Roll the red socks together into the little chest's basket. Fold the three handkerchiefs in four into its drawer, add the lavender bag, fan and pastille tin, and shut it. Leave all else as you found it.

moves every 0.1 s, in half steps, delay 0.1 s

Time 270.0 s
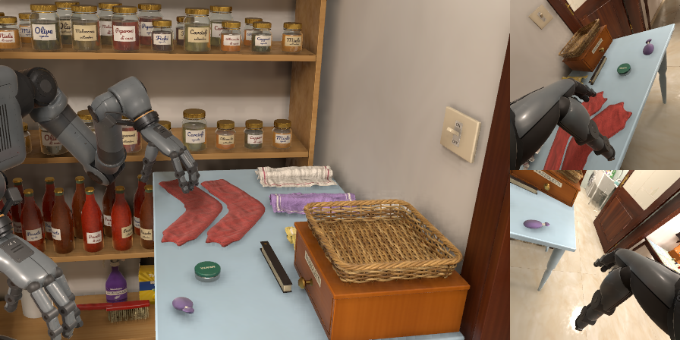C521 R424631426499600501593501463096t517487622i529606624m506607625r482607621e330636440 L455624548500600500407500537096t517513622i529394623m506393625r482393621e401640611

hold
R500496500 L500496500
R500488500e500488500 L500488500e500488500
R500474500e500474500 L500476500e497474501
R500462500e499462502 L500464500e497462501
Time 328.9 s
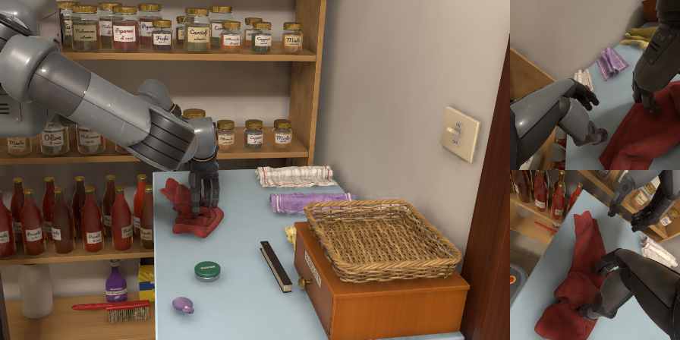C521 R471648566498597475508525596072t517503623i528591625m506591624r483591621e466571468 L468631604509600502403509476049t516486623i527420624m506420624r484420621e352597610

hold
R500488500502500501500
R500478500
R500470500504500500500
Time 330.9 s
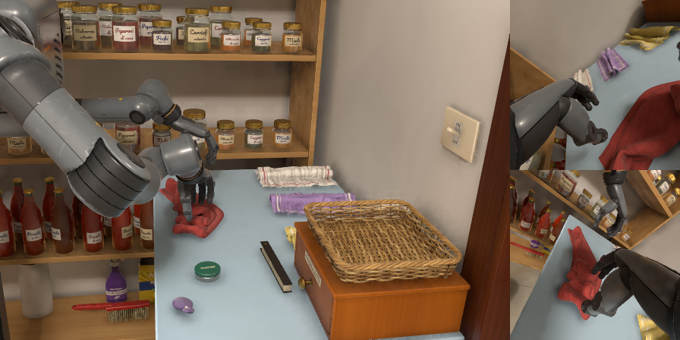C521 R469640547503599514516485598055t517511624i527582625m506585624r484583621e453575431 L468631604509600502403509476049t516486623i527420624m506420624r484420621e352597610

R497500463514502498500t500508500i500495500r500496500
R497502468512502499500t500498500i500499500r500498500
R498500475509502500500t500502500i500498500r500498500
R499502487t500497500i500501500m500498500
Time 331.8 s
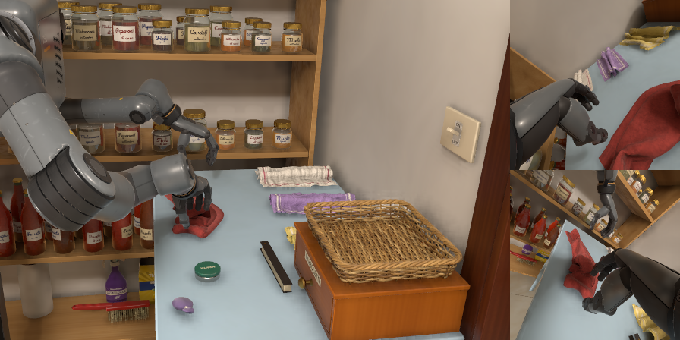C521 R468640538505597525518474595047t517516623i526579625m506579624r485579621e443575420 L468631604509600502403509476049t516486623i527420624m506420624r484420621e352597610

R497498523486498502500i500498500m500498500r500498500 L490516493499492502500t500498500m500502500
R496498533479498504500t500505500i500497500m500499500r500499500 L485524489499488502500t500497500i500502500r500503500
R494500539472498503500t500502500i500498500m500498500r500498500 L482528486498486504500t501488498i499507499m500504499r500505500
R492500542470496504500t500504500i500498500r500499500e560486571 L481530485498486505500t500496500i500504500m500504500
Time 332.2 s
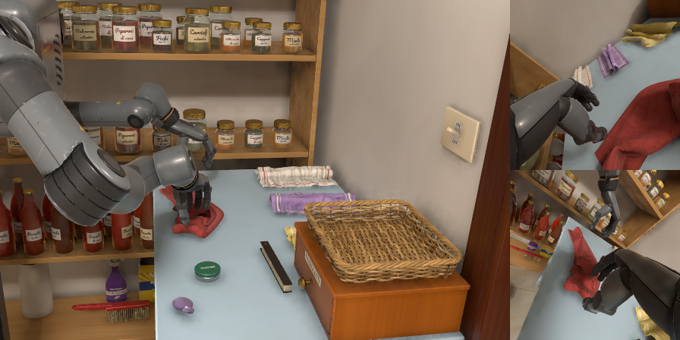C521 R467640542503599516517484597044t517517624i526577625m506578624r485577621e449575425 L466634603507600502405508470044t517483623i526422624m506422624r485422621e350598606

R492500547469496506500t501509499i500495500m500497500r500498500 L479532484498486505500t500497500i500504500m500504500r500505500
R492498547470496504500t500501500i500499500m500500501 L480534487498486504500t499501501i500503501m500503501r500504500
R491498544472496505500t500504500i500497500m500498500r500498500 L483532488498488504500t500498501m500504501r500505500
R492500538474498504500t499496500i500501500 L487530490501492503500t500497500i500504500m500504500
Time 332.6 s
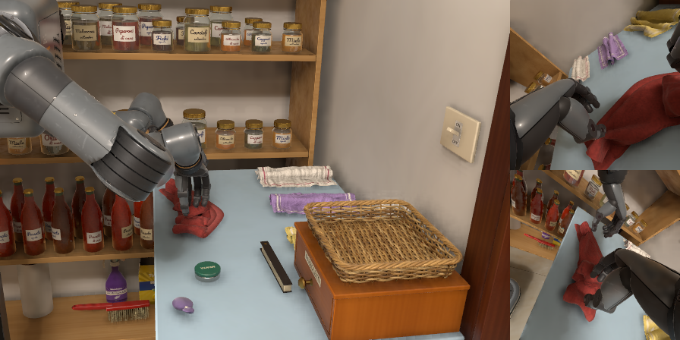C521 R466640551500600493514507599034t517523623i526573625m506576625r485575621e461572442 L462641600504600501408504460034t517478623i526428624m506427624r485428621e348600600

R494500532477498503500t500498500i500499500m500497500r500498500 L492526494501494503500i500502500m500501500
R496500524483498503500r500499500 L495522496t501488498i499507499m500503499
R497500516490498502500m500499500 L499520497t500497500i500501500m500501500
R499504508496500500500 L500518500t500491498i500505499m500504499r500505500
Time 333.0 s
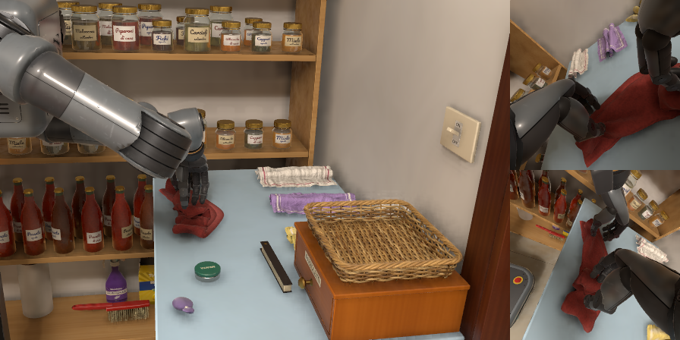C521 R464640557497597476512524596036t517521623i526573625m506573625r485574621e466570457 L460647598502600501410502456026t517473623i525432624m506430624r485431621e347601596

R499510502498500499500 L500518500t499505501i500498501m500501501r500501500
R500518500 L500516500r500499500
R500524500 L500514500
R500528500 L500510500i500499500
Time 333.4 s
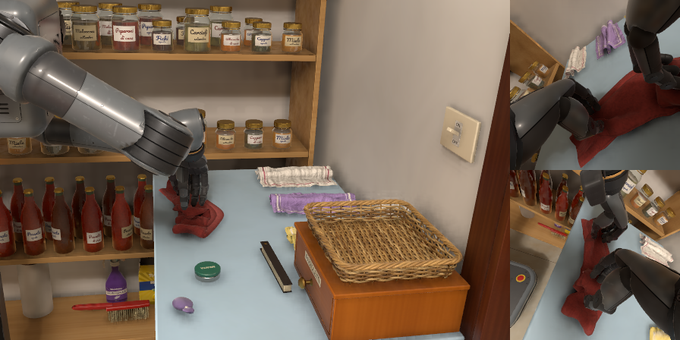C521 R464642558497596474512526596036t517521623i526573625m506573625r485574621e466570460 L460651598502600501410502456022t517471623i525433625m506432625r486433621e347601595

R500528500 L500508500t500502500
R501522498
R501518498 Lt501502500
R500510500 Lm500500499
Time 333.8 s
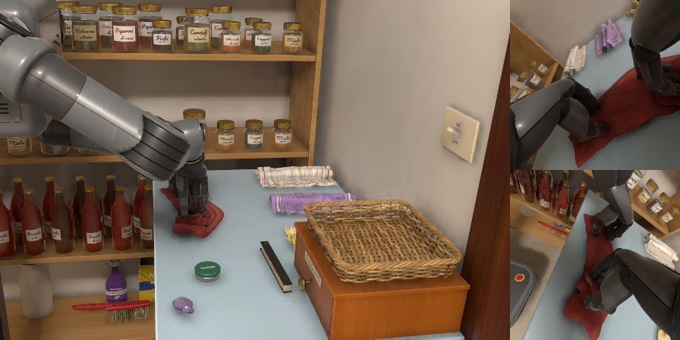C521 R464648558497596474512526596036t517521623i526573625m506573625r485574621e465573460 L460652598502600501410502456025t516473623i525432625m506432625r485431621e347601595

Lt501502500
Ri500501500
hold
Lt500502501
R500502496
R500502489m500501500 L502502501
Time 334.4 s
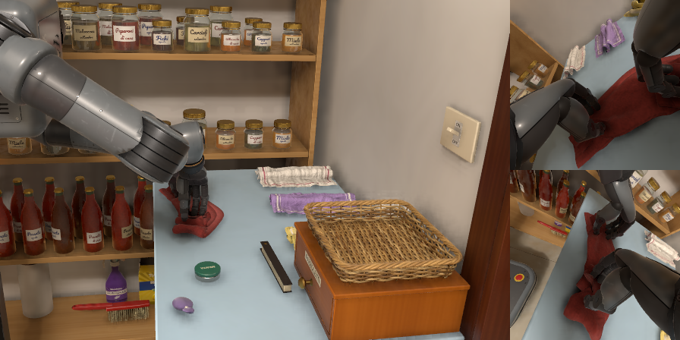C521 R464649558497597474512526596036t517521623i526573625m506573624r485574621e465574460 L460652598502600501410502456025t517474623i525432625m506432624r485431621e347601595

R501500483
R501500478 L504504502
R501502474 L504504500
R501502472 L504502500t501501500
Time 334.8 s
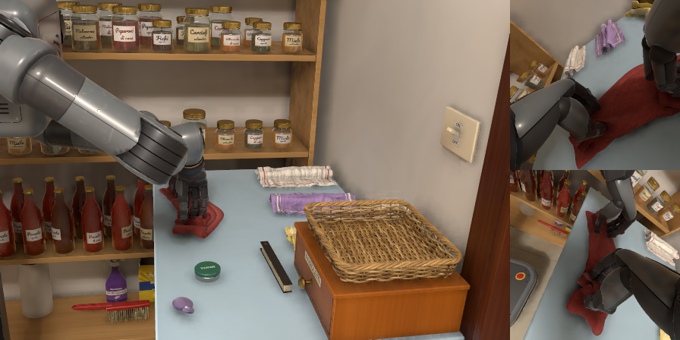C521 R464649556497597474512526596037t517521623i526574625m506574624r485574621e464573457 L460652598502600501410502456026t517475624i525432625m506432624r485431621e347601595

R502502470 L506504501
R503502469m500499500 L505504502t501500500
R501502468e499488473 L505502502t501499500
R501502468 L505504502t501498500
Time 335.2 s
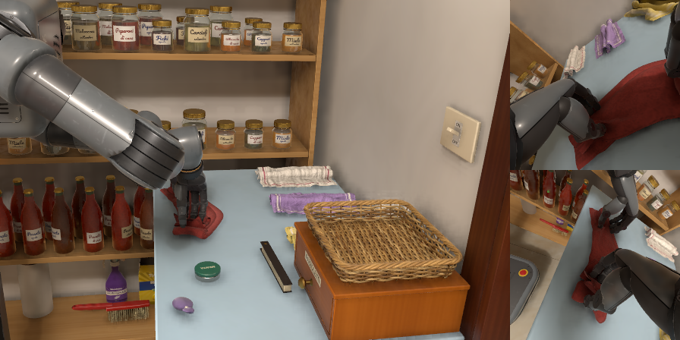C521 R464649549497597474512526596037t517521623i526574625m506574624r485574621e464572451 L461652599502600501410502456028t517477624i525432625m506432624r485431621e349602595

R502502470i500499500 L508504501t501497500
R500502471
R501502474 L505504502t500497500
R502502477i500499500 Lt500497500
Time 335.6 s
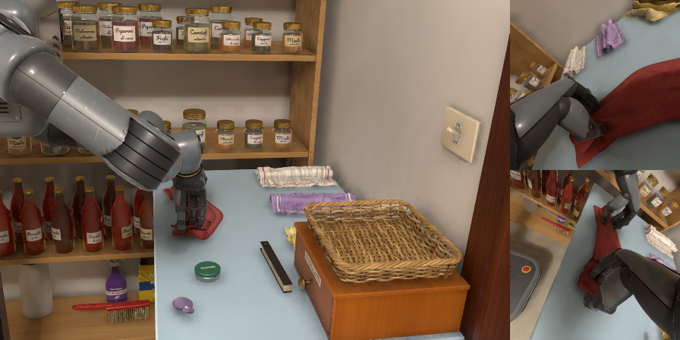C521 R464649542497597474512526596037t517521623i526574625m506573624r485574621e463570445 L462652599502600501410502456027t518476624i525432625m506432624r485431621e350602596

R501502483 L504504502t500497499
R502502486i500499500 L504504502t499497499
hold
hold
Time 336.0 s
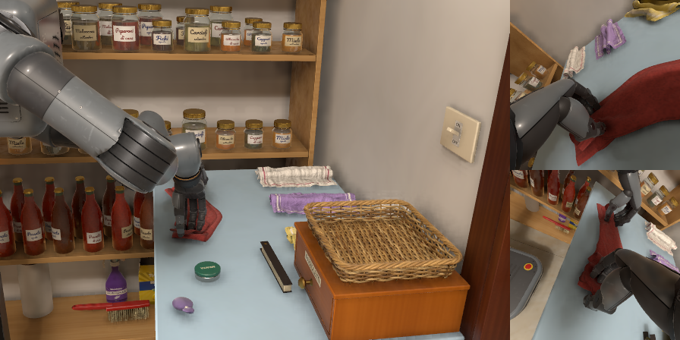C521 R464650538497597474512526596036t517521623i526573625m506574624r485574621e462570442 L463652599502600501410502456026t518474624i525432625m506432624r485431621e350602596

Ri500499500m500499501
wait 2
R501502492i500499500m500499500 L501502503
R501502483 Lt499499500
R502502477m500499499 L503502503
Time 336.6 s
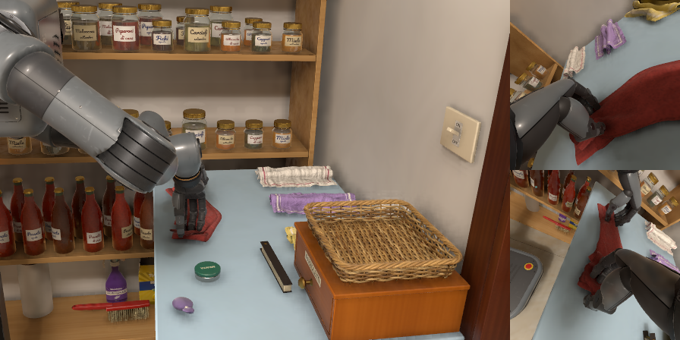C521 R464649538497597474512526596036t517521623i526573625m506573625r485574621e462569441 L463652599502600501410502456025t517474623i525432625m506432624r485431621e351602596

R501502472 L504502506
R503502469m500500499 Lt499500500
R503502469 L504502506
R502502470 L503502508
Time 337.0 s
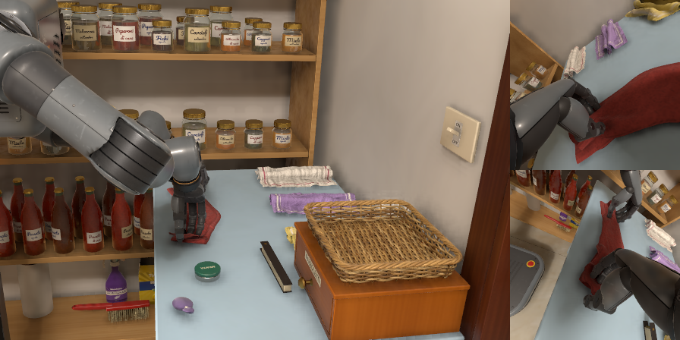C521 R465650532497597474512526596036t517521623i526573625m506573624r485574621e460568436 L464652600502600501410502456025t517474623i525432625m506432624r485431621e351602596

R501502472 L505504509
R503502473 L505504509
R504504476 L503502508
R503504477 L503504508
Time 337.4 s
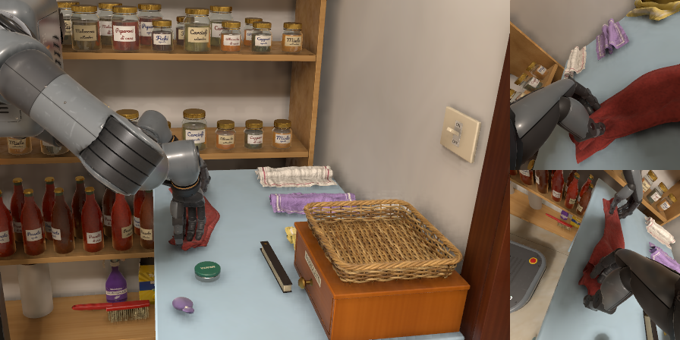C521 R465650526497597474512526596036t517521623i526573625m506573624r485574621e458566431 L465652601502600501410502456026t517475624i525432625m506432624r485431621e352603597

R503502477m500501500 L505504509
R503502477m500501501 L503502508
R503502479i500501499 L504502506
R501500483i500501500 L504504506
